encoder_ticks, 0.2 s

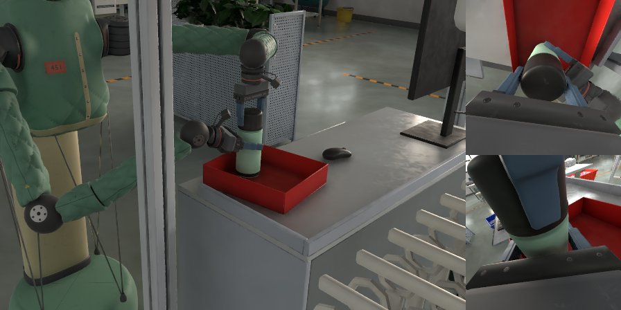R joints 37 3 -53 103 -137 44 -7, 694 350 112, 32 91 -26, 94 -33 0, 77. L joints 82 62 -76 116 -91 98 -126, 689 338 192, 0 0 -100, 1 -100 0, 77. Torso joints 713. Camera 1733 -757 726, -65 64 -40, 69 72 3
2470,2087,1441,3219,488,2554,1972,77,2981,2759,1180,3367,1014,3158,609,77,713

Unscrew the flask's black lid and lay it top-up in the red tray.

2470,2087,1441,3220,488,2554,1974,67,2978,2758,1184,3365,1014,3159,730,67,712
